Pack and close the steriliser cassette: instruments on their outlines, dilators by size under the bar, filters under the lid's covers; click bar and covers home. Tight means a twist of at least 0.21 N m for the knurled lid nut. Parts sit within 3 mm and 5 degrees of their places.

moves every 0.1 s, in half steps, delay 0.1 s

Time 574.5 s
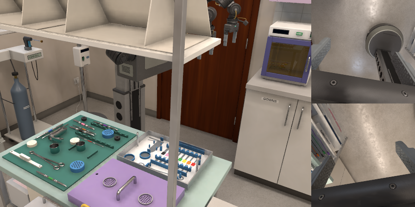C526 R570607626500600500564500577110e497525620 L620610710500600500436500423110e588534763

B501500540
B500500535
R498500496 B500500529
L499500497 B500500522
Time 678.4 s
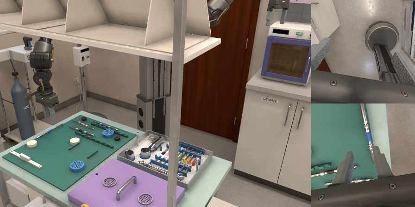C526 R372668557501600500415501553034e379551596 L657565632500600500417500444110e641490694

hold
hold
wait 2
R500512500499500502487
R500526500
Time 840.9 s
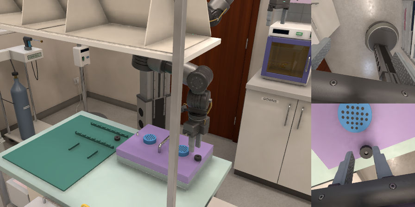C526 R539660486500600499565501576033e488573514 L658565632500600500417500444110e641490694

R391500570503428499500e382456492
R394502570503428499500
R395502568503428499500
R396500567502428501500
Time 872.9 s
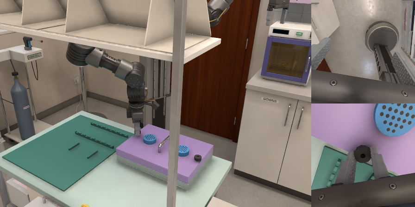C526 R481670528500600500505500400027e428572524 L658565632500600500417500444110e641490694

R501502496500624500500
R501502496500624500500
R501502496500624500500
R501502496500626500500e500502500
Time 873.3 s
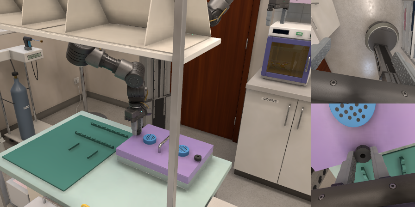C526 R481670528500600500431500428027e427573524 L658565632500600500417500444110e641490694

R499502494500624500500
R499502494500624500500
R497502493499626502500
R497502493499626502500e504498498
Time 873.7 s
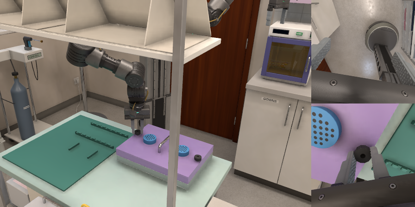C526 R482670529500600500400500500027e427573524 L658565632500600500417500444110e641490694

R497502493499626502500
R497502493499624502500
R496502492502624501500
R495502494502624501500
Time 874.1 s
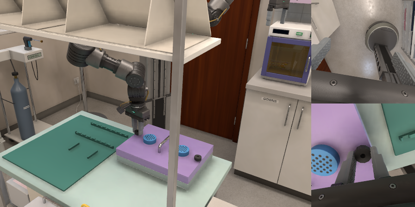C526 R482670528500600500432500573027e428574524 L658565632500600500417500444110e641490694

R495502494501626503500
R493502495501626503500e506500499
R493502495501624503500
R495502497501624503500
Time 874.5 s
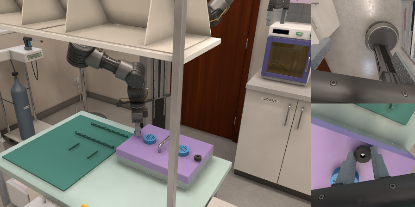C526 R482670528501600500507500600027e427575524 L658565632500600500417500444110e641490694

R494502498501624503500
R494502498502624501500
R494502498500626500500e499500502
R496502499502618501500
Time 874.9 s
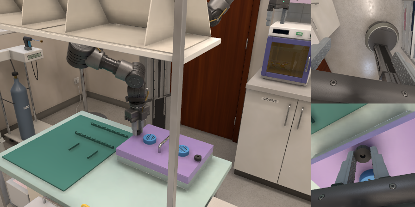C526 R482670528500600500577500564027e427575525 L658565632500600500417500444110e641490694

R496502499502580501500
R496502499500536500500
hold
hold
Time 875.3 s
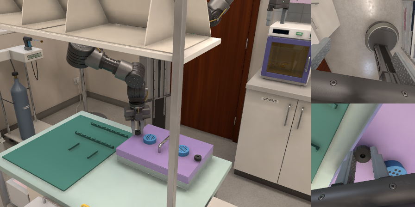C526 R482670528500600500597500523027e427575525 L658565632500600500417500444110e641490694

hold
R497502501500496500510
R497502501500484500500
R497502501500448500500
R497500501500408500500
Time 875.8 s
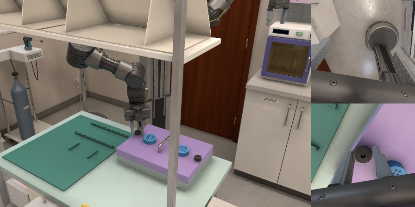C526 R482670528500600500597500526037e427575525 L658565632500600500417500444110e641490694

R500498500500384500500
R500498500500378500500e507494497
R502500501500378500500
R500500500500378500500
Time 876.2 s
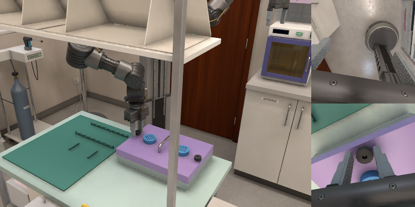C526 R481670528500600500560500580037e427575525 L658565632500600500417500444110e641490694

R500500500500378500500
R500500500500378500500
R500500500498376499500e501494498
R500500500498378499500
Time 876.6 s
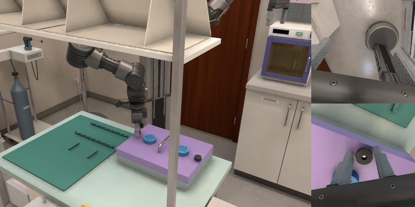C526 R481670528500600501484499599037e427575524 L658565632500600500417500444110e641490694

R500498500500378500500
R500500500500376500500
R500500500500378500500e501496498
R500500500500378500500
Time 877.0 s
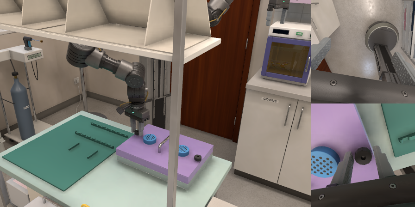C526 R481670528500600500418500557037e427574524 L658565632500600500417500444110e641490694

R500500500500376500500
R500500500500376500500
R500500500500376500500e501496498
R500500500500378500500
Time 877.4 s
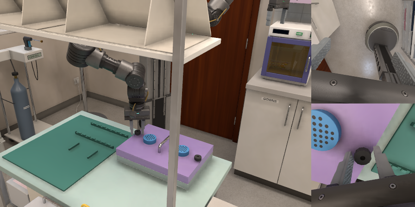C526 R481670528500600500402500480037e428574524 L658565632500600500417500444110e641490694

R500500500501378498500
R499500502501378498500e500494500
R499500502500376500500
R500500500500376500500
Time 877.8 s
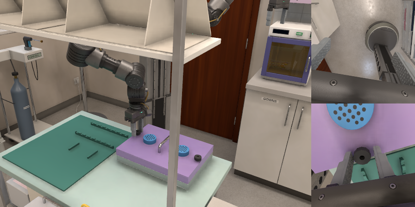C526 R481670528500600501446500416037e428573524 L658565632500600500417500444110e641490694

R500500500500378500500
R500500500501378498500
R500498500500378500500e499492497
R500498500500378500500
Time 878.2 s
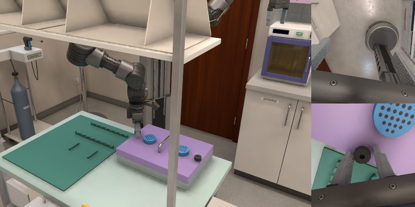C526 R481670528500600500523500403037e428573523 L658565632500600500417500444110e641490694

R500500500500378500500
R500500500500382500481
R500500500500418500500
R500500500500464500500
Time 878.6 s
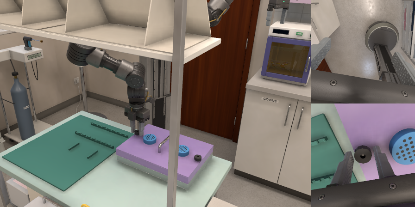C526 R481670528500600500585500448037e428572523 L658565632500600500417500444110e641490694

R500500500500532500500e501496498
R499500502500584500500
R500500500500616500500
R500500500500624500500
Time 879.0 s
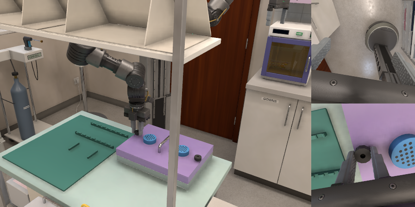C526 R481670528500600500582500443027e429572523 L658565632500600500417500444110e641490694

R500500500500626500500e497500501
R501500498500626500500
R501500498500624500500
R501500498500624500500
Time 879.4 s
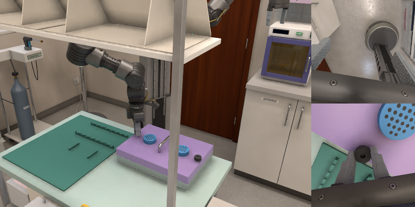C526 R481670528500600500514500401027e428572523 L657565632500600500417500444110e641490694

R502500497500624500500
R501500496500626500500e500498500
R501500496500624500500
R501500496500624500500
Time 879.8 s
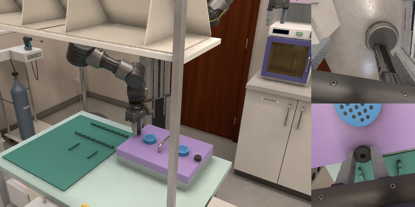C526 R481670528500600501438500421027e428573524 L657565632500600500417500444110e641490694

R499500494500624500500
R499500494499626502500
R497500493499624502500e503500499
R497500493499624502500
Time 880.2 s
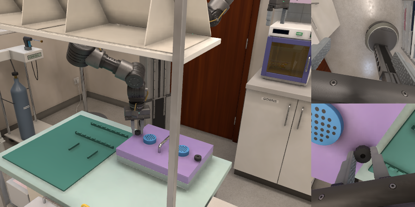C526 R482670529500600501400500490027e427574524 L658565632500600500417500444110e641490694

R497500493499624502500
R497500493499626502500
R496500492499626502500e503500499
R495500494501626503500e501498498
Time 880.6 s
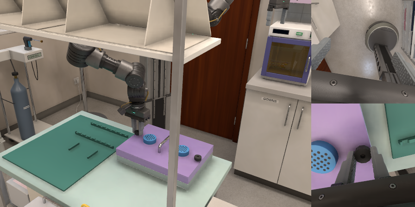C526 R482671528501600500424500566027e427574524 L658565632500600500417500444110e641490694

R495500494501624503500e501498498
R493500495501626503500e500502500
R493500495501624503500e500502500
R493500495502624501500e502500501
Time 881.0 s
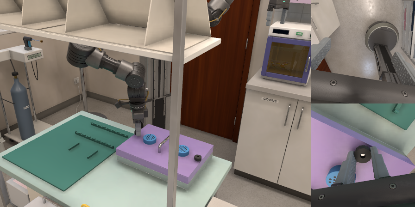C526 R482671528501600500496500600027e427574524 L658565632500600500417500444110e641490694

R494500498502624501500
R494500498502626501500
R494500498502624501500
R496500499502618501500
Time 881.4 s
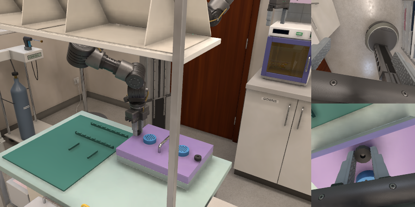C526 R482671528500600500570500572027e427575524 L658565632500600500417500444110e641490694

R496500499502580501500
hold
hold
R497500501500500500500
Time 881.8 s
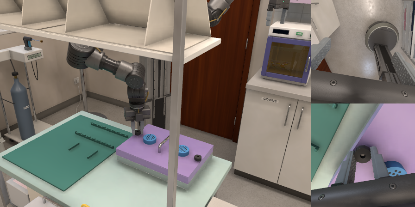C526 R482671528500600500597500524027e427576525 L658565632500600500417500444110e641490694

hold
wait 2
R497500501500496500510
R497500501500484500509
R497500501500448500500
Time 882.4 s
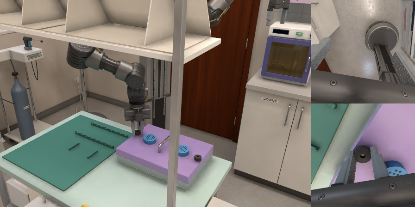C526 R482671528500600500597500524027e427576525 L658565632500600500417500444110e641490694

R499500502500408500500e502492497
R500500500500384500500
R500500500500378500500
R500500500500378500500
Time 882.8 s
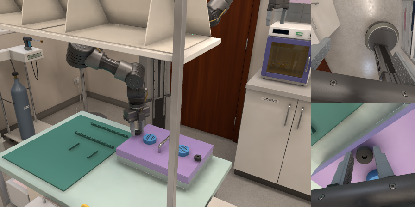C526 R481671528500600500575500567036e427575524 L657565632500600500417500444110e641490694

R500500500500376500500
R500500500500376500500e505492496
R500500500500376500500
R500500500500376500500
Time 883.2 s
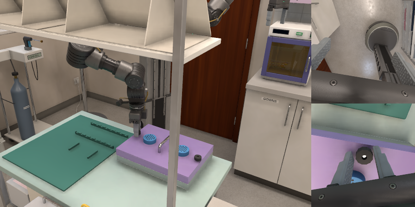C526 R481671528500600500504500600036e427575524 L658565632500600500417500444110e641490694

R500500500500378500500
R500500500500378500500
R500500500500376500500
R500500500500376500500e502494497
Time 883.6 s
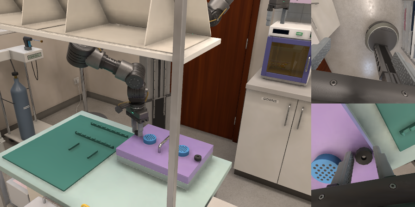C526 R481671528500600500431500572036e428574524 L658565632500600500417500444110e641490694

R500500500500378500500
R500498500500378500500
R500498500500376500500
R499500502501378498500
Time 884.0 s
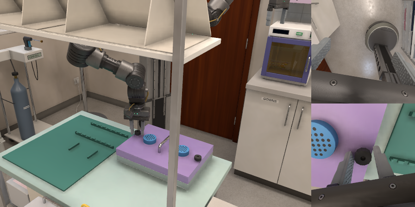C526 R481671528499600500400499500036e428574524 L658565632500600500417500444110e641490694

R499500502501378498500e500494500
R500500500501378498500
R501500498498376499500
R500500500498376499500
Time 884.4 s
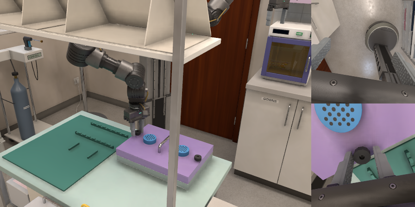C526 R481671528500600501430500428036e428573524 L657564632500600500417500444110e641490694

R500500500500376500500e499494497
R500500500500378500500
R500500500500378500500
R499498502500378500500
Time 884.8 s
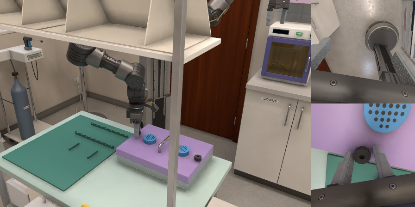C526 R481671528500600500503500400036e428572523 L658565632500600500417500444110e641490694

R499500502500376500500e501494498
R500500500500378500500
R500500500500382500482
R501498498500418500500
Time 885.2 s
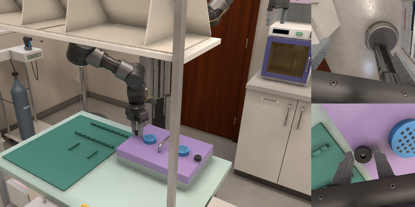C526 R481671528500600500574500433036e428572523 L658565632500600500417500444110e641490694

R500500500500466500500
R499500502500532500500
R499500502502584501500
R500500500502616501500e498500499
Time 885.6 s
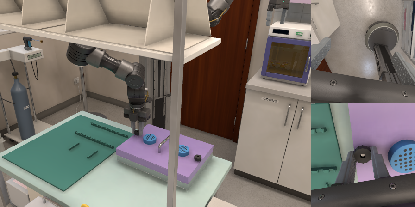C526 R481671528500600500590500457027e428572523 L658565632500600500417500444110e641490694

R500500500500624500500
R500500500500624500500
R501500498500626500500e500500500
R501500498500626500500
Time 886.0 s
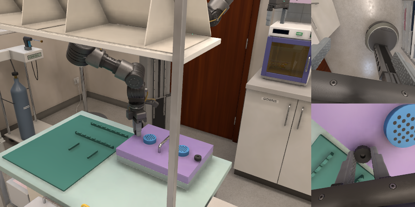C526 R481671528500600500535500406027e428573523 L657565632500600500417500444110e641490694

R501500498500624500500
R502500497500624500500
R501500496500624500500
R501500496500626500500e503500499
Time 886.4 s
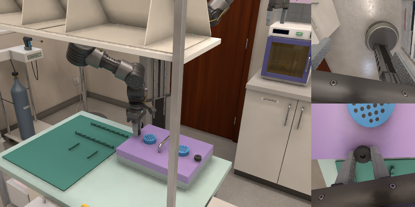C526 R481671528500600500456500410027e428573524 L657565632500600500417500444110e641490694

R501500496500626500500
R499500494500624500500
R500500493500624500500
R499500494500626500500
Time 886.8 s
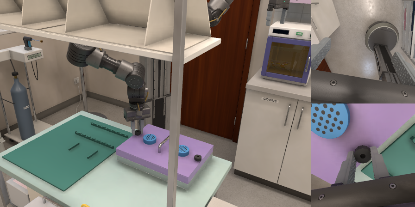C526 R482671529500600500405500470027e428574524 L658565632500600500417500444110e641490694

R497500493500626500500e499500502
R497500493499624502500
R497500493499626502500
R496500492499624502500
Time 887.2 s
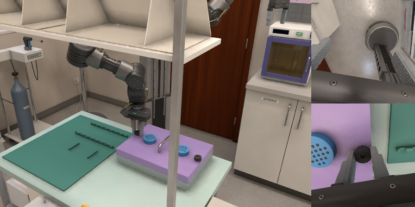C526 R482671529500600501413500549027e428574524 L658565632500600500417500444110e641490694

R495500494499626502500e500498500
R495500494499626502500e503498499
R493500495501626503500e501496498
R493500495501624503500
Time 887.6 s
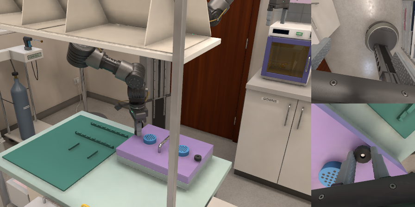C526 R482671528501600500476500597027e427574524 L658565632500600500417500444110e641490694

R493500495501624503500
R494500498502624501500
R494500498502624501500
R494500498502624501500
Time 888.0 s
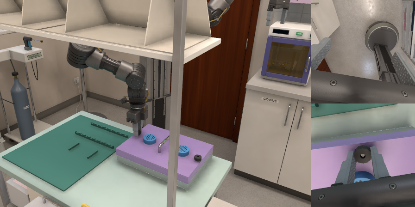C526 R482671528500600500554500584027e427575524 L658565632500600500417500444110e641490694

R496500499502618501500e501496498
R496500499502580501500
R496500499502538501500
hold
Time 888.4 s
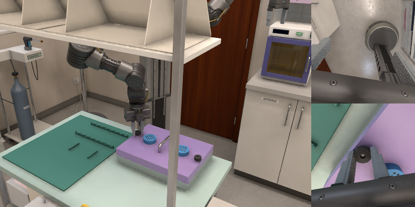C526 R482671528500600500596500527027e427575524 L658565632500600500417500444110e641490694

hold
hold
R497500501500494500510
R497500501500484500509
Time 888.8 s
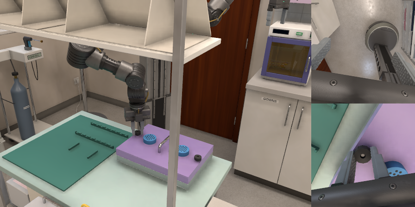C526 R482671528500600500597500523027e427575524 L658565632500600500417500444110e641490694

R497500501500446500500
R497500501500408500500
R499500502500382500500
R499500502500374500500
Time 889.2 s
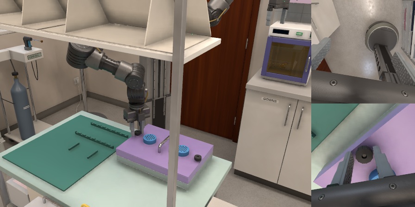C526 R481671528500600500580500559036e427575525 L657565632500600500417500444110e641490694

R500500500500374500500e504494498
R500500500500374500500
R501500498500376500500
R500500500500374500500
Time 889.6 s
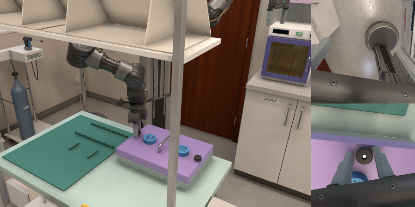C526 R481671528500600500511500599036e427575524 L658565632500600500417500444110e641490694

R500500500500374500500
R499500502500374500500e502492497
R500500500500376500500
R500498500500374500500
